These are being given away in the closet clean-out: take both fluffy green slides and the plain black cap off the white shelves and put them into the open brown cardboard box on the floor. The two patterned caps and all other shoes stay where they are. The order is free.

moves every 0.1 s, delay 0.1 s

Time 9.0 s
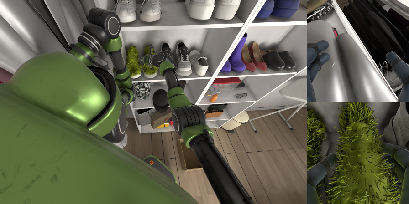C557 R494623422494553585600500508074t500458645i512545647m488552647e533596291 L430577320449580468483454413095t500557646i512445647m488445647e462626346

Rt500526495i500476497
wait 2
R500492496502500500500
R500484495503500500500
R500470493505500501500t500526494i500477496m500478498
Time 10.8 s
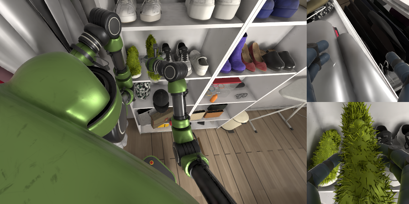C557 R502592382492531595599494510059t500465644i512537646m488544647e537630269 L431577321448580470482455412095t500557646i512445647m488445647e463626346

R572506450503503496500t500525494i500478496m500480497 L516505522505517505500
R574515454501503496500 L520506527507521506500
R574521456499504495500 L522508531508524508500
R574526459497504495500 L526510537509527509500
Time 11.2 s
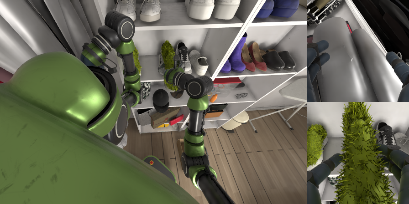C557 R525594366496528596599490507056t500466644i512535646m488542646e546640258 L435579329439578486467459415095t500557646i512445647m488445647e472628344

R573529461496505495500 L530511541510530509500
R573532462495505496500 L536513545511533509500
R572534463494505496500 L541515547512534509500
R573536465494505496500 L545517549513535508500
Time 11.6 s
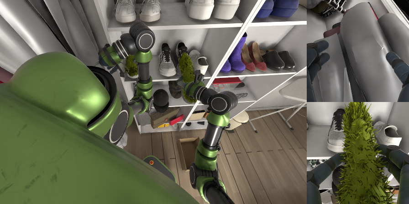C557 R549603354502532595599485503053t500468644i512534646m488541646e555647246 L445583345431571516444463426095t500557646i512445647m488445647e486634335

R572538466493505496500 L548520550513535506500
R572539467493506496500 L549523551513534503500
R571540467492506496500 L548527552513532500500
R570541467492505497500 L542529552512529495500
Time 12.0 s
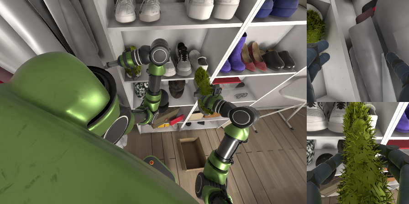C557 R572616344509539592598481499051t500468644i512534646m488539646e561651235 L460590363439561551422467447095t500557646i512445647m488445647e492641321

R570541467492505497500 L534531552511525491500
R569541467492505497500t500524494i500478495m500481497 L523530549509520489500
R569540467492505497500 L513528545507516488500
R568540467492505497500 L504524538506513487500
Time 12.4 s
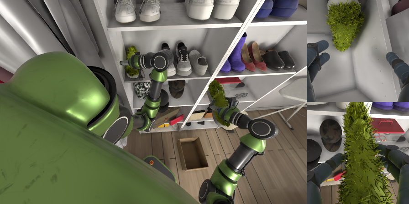C557 R596630333515546587597477495049t500469644i512533646m488538646e565652228 L472600380461558571408479467095t500557646i512445647m488445647e489646312

R567539466492504498500 L497520533504510488500
R564537466492504498500 L493516527503508489500
R560535467492504498500 L490513523503506491500
R554532470493504498500 L490510517502505493500
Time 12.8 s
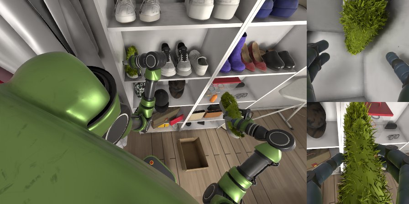C557 R618643323520553583597475493048t500470645i512532646m488537646e569652224 L472607392477559577403493477095t500557646i512445647m488445647e483648311

R549529472494504499500 L491508513502503494500
R544525474495503499500 L493504508501502496500
R539521477495503499500
R534518479496502499500
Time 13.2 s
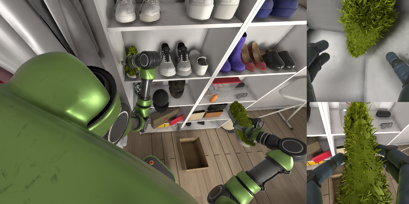C557 R634653314523558578596473492046t500471645i512531646m488536646e574652223 L470609396484559579402500480095t500557646i512445647m488445647e480649311

R528515482496502499500t500524492i500478494m500483496
R518510487
R509505493
R502501497
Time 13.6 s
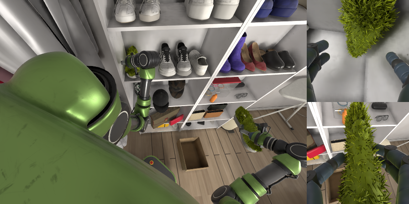C557 R643658309525561576596472491045t500471645i512530646m488535646e577651222 L470609397484559579402500480095t500557646i512445647m488445647e479649312

hold
hold
hold
hold
R499499501
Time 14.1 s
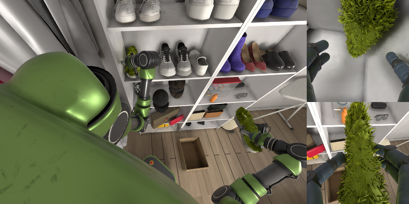C557 R643658309525561575595472491044t500471645i512530646m488534646e578650222 L470609397484559579402500480095t500557646i512445647m488445647e479649312

L499499500
hold
hold
R499499499
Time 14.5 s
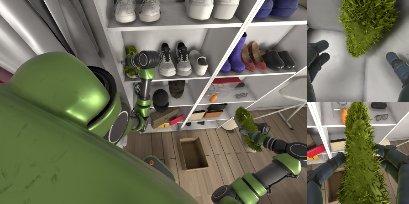C557 R643659309525561575596472491044t500471645i512530646m488534646e577650222 L470609397484559579402500480095t500557646i512445647m488445647e479649312

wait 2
L494501513499500500500
R499499499 L490504527497500499500
L487507536495500499500
L486510537494500499500
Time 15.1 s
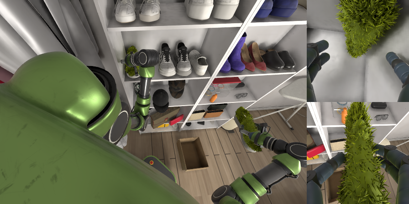C557 R643659309525561575596472491044t500471645i512530646m488534646e577650223 L468610401484560579402500480095t500557646i512445647m488445647e479648315

L488512534493500499500
L490513529493500498500
L494515524493500498500
L496516520493500498500
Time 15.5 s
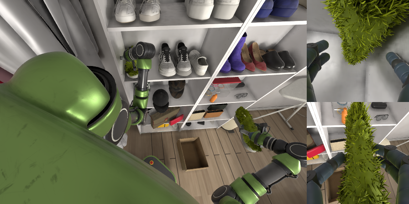C557 R643659309525561575595472491044t500471645i512530646m488534646e578650222 L465614412485566574402500480095t500557646i512445647m488445647e477644322

L498516517493500498500
L498516514493500499500
L498515511494500499500
L498513508495501499500
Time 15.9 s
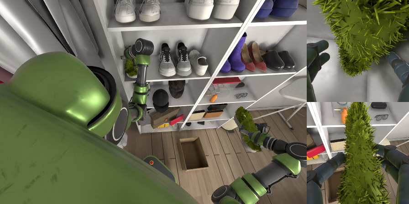C557 R643659309525561575595472491044t500471645i512530646m488534646e577650222 L464620419486572568402500480095t500557646i512445647m488445647e476642326

L498508504
L499504501498500499500
hold
hold
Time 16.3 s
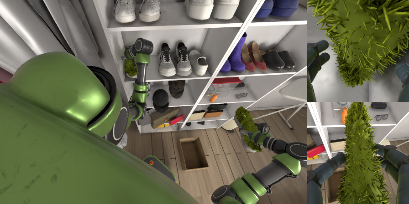C557 R643659309525561575596472491044t500471645i512530646m488534646e577650222 L464623421487575564402500481095t500557646i512445647m488445647e476641327

hold
Lt500496500i500504500m500504500
hold
Lt500496500i500504500m500504500
Lt500496500i500505500m500505500
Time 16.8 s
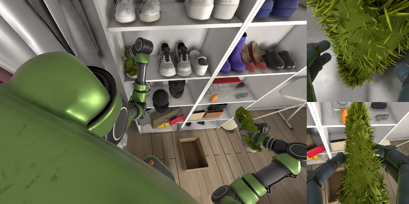C557 R643659309525561575595472491044t500471645i512530646m488534646e577650222 L464623421487576564402500480089t500554646i512448647m488448647e476641327

Lt500496500
Lt500496500i500505500m500505500
Lt500501500i500499500m500505500
Lt500501500m500505500
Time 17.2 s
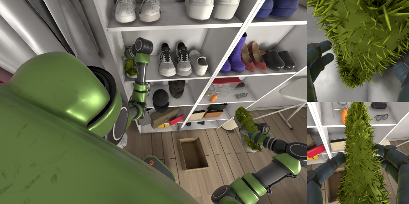C557 R643659309525561575595472491044t500471645i512530646m488534646e577650222 L464623421487576564402500480083t500551646i512450647m488452647e476641327

Lm500505500
Lm500505500
Lm500505500
Lm500505500
Lt500499500i500501500m500501500
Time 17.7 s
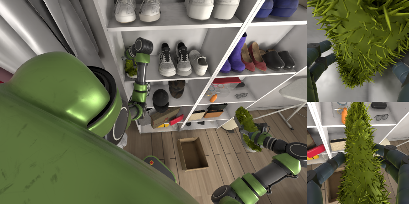C557 R643659309525561575595472491044t500471645i512530646m488534646e577650222 L464623421487576564402500480081t500552646i512449647m488459647e476641327

Lt500489500i500508500m500507499
Lt500479499i500516500m500515498
Lt500472497i500521499m500521497
L500498498501500500500t500474497
L503492494504501501500t500473496i500522498m500524496
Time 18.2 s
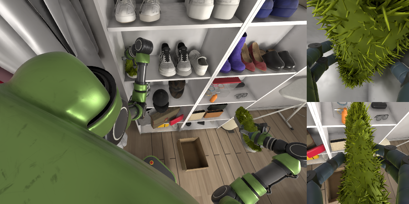C557 R643659309525561575595472491044t500471645i512530646m488534646e578650222 L464623421487576564402500480073t500547645i512453647m488460647e476641327

L508486488508502503500
L516479479513504505500m500524495
L522475472516506507500
L528469466518508508500
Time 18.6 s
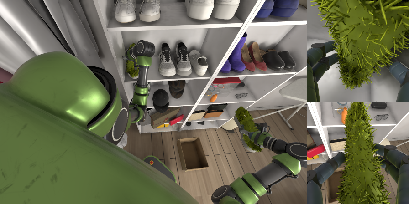C557 R643659309525561575595472491044t500471645i512530646m488534646e578650222 L467619417487569571401498483066t500543645i512458647m488463647e477643324

L533462462518510508500t500474495i500520497m500526494
L537454460518512507500
L541448459517513507500t500474495i500520497m500527494
L546447459516515507500
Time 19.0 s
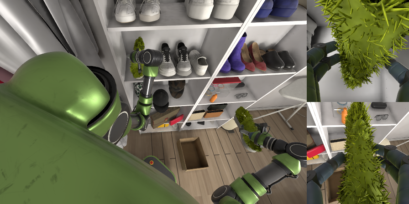C557 R643659309525561575595472491044t500471645i512530646m488534646e577650222 L478606406491552585401492494061t500541644i512460647m488465647e480648314

L552451458514516507500
L560463458512518507500
L566476458510520508500
L570493459507521509500
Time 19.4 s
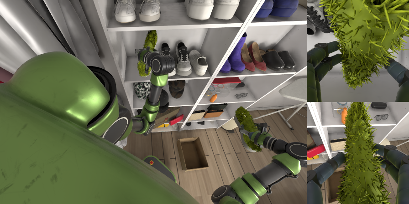C557 R643659309525561575595472491044t500471645i512530646m488534646e577650222 L496591393503538592402484510056t500539645i512463647m488468647e487649308

L571507459506523509500
L568521458504524509500
L564531457503525509500
L560540456501525509500t500475494i500519496m500525493
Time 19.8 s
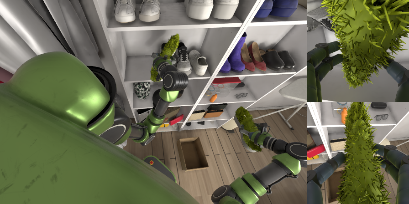C557 R643659309525561575596472491044t500471645i512530646m488534646e577650223 L519594380523533591410472533054t500537645i512464647m488469647e487652296

L556545456501526509500
L553551457500527509500
L550555459500527510500
L548559460500527509500
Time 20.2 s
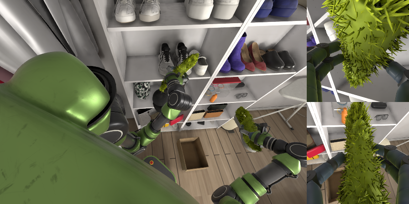C557 R643659309525561575596472491044t500471645i512530646m488534646e577650223 L539608366544536582426463556051t500536644i512465646m488470647e475656283

L546561462500527509500
L545564463500527508500
L544566465500526508500
L543568466501526508500
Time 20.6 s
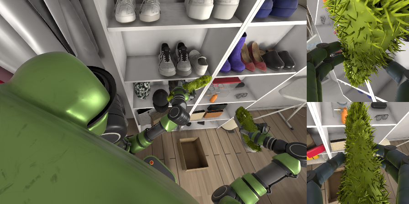C557 R643659309525561575596472491044t500471645i512530646m488534646e577650223 L555628353562541567449456574050t500535644i512466646m488471647e461656275

L542569468501526508500
L542570469502526507500
L541571470502525507500
L540571470502525507500
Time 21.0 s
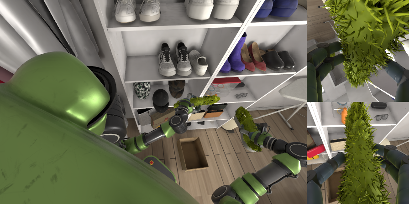C557 R643659309525561575596472491044t500471645i512530646m488534646e578650223 L570650343575545548476451584049t500535644i512466646m488471647e454655273

L540571471503526507500
L541570472504527506500
L542569473505527505500t500478495i500518496m500524492
L542568473504528506500
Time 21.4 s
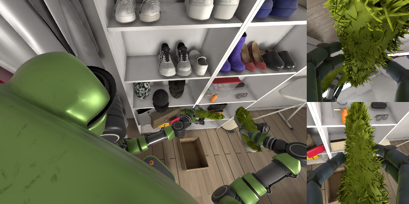C557 R643659309525561575596472491044t500471645i512530646m488534646e577650223 L584672333582549528504446584048t500534644i512466646m488471647e455655274

L541569472503529508500
L540570472502530511500
L539570471501530515500
L541567471501532517500
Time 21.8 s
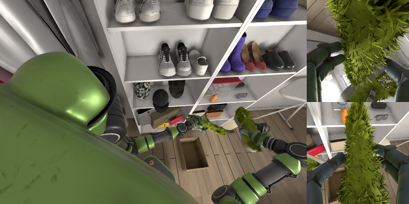C557 R643659309525561575595472491044t500471645i512530646m488534646e577650223 L598694324583556503535444575047t500534644i512467646m488472647e465656277

L544560471501533517500
L543551471500533518500
L539543471500531519500
L529536474500527521500
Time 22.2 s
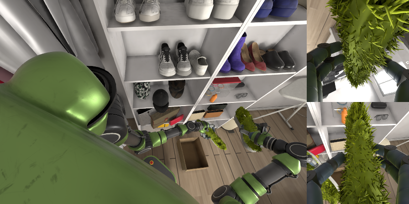C557 R643659309525561575595472491044t500471645i512530646m488534646e577650223 L612714313566571476569454555047t500534644i512467646m488472647e484654285

L519530477500522523500
L511523480501518523500
L507517482502516523500
L504511483502514521500
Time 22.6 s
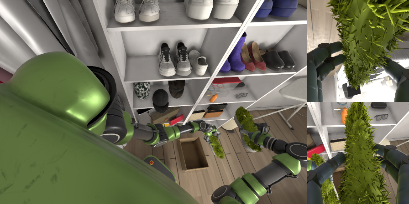C557 R643659309525561575596472491044t500471645i512530646m488534646e577650222 L618724304539584463590474535046t500533644i512468646m488472646e504647292

L503506484503513519500
L501502484503511516500
L500499486503509513500
L499498490502506509500
